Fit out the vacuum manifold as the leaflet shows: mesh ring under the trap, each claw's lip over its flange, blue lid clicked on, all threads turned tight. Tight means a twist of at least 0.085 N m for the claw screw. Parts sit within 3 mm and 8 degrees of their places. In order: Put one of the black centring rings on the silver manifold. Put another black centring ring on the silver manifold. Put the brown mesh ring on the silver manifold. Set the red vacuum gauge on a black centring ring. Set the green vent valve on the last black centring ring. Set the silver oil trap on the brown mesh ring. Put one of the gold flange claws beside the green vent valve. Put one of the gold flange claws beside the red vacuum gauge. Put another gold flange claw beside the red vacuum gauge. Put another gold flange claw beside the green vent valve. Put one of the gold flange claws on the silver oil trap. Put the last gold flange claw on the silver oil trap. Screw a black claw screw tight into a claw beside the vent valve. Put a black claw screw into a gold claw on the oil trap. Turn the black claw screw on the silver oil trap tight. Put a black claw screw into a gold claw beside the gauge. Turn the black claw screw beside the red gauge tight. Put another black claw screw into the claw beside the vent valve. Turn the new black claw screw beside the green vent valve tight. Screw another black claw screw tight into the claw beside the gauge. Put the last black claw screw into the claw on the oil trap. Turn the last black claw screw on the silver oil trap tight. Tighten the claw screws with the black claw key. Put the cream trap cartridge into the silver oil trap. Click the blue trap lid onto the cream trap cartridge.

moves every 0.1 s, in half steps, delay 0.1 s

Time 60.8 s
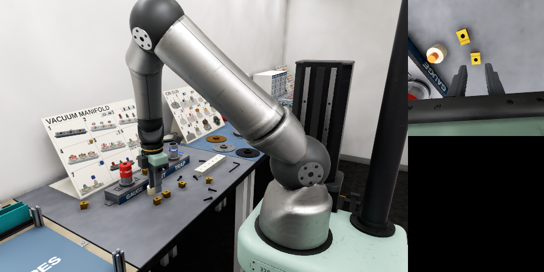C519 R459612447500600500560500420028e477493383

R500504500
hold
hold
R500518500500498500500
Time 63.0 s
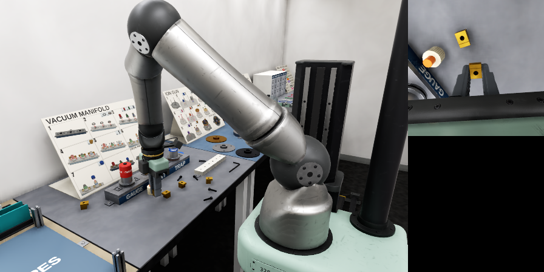C519 R459609447500600500561500421017e480491382

R496418501
R477442505499494499500
R453468509499486499500
R419486514500476500500
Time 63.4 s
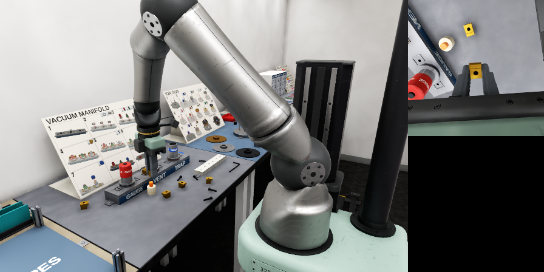C519 R454596448500600500565500424017e483487379

R395496514501468501500
R386502517500468500500e453550517
R394504516499470501500e454552522
R420514515500476503500
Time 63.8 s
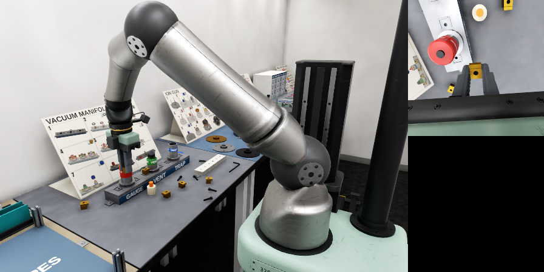C519 R430596452501600500581499442017e474497383

R453530514500484503500
R483552517
R504566518
R510558516
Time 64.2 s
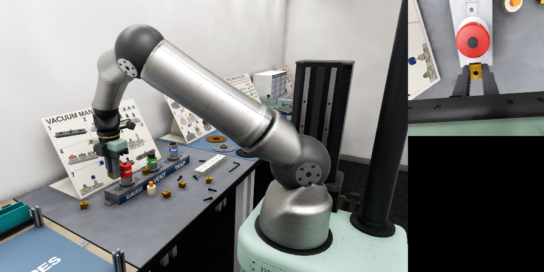C519 R425606455500600500585500448017e468505389

R508542512
R504522504
R501506501
hold
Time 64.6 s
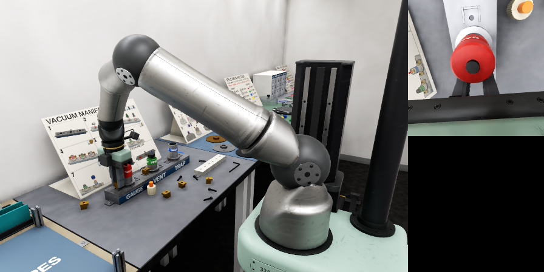C519 R426612457500600500585500448017e467507391

hold
R500506500
R500512500
R500510500
hold
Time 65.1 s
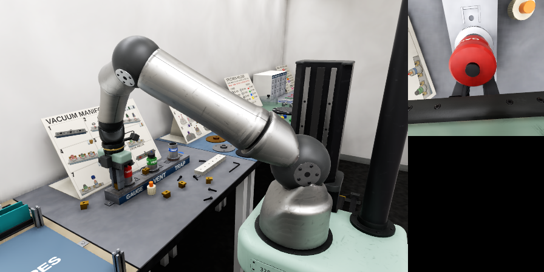C519 R426613457500600500585500448017e466508391

hold
hold
R500500500500498500511
hold
hold
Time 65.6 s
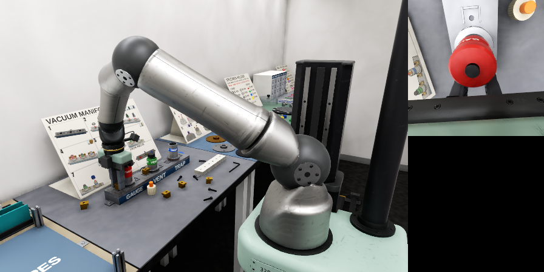C519 R426613457500600500586500448028e466508391

hold
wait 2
R500486500
R500472500
R496456498500504500500
